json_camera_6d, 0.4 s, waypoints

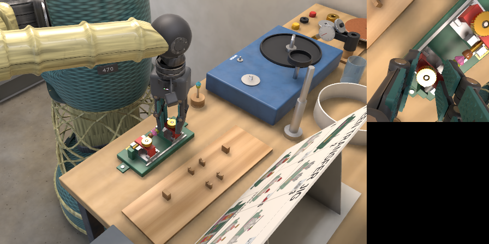R -29 -4 917, -1 73 69, -97 -18 17, 32. Camera 697, 1 -73 -68
{"arm": {"position": [-0.029, -0.004, 0.917], "rotation": [-0.248, 0.663, -0.707, -0.969, -0.178, 0.173], "gripper": 0.032}}

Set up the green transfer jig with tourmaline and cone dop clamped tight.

{"arm": {"position": [-0.029, -0.005, 0.917], "rotation": [0.557, 0.575, -0.600, -0.831, 0.375, -0.411], "gripper": 0.032}}
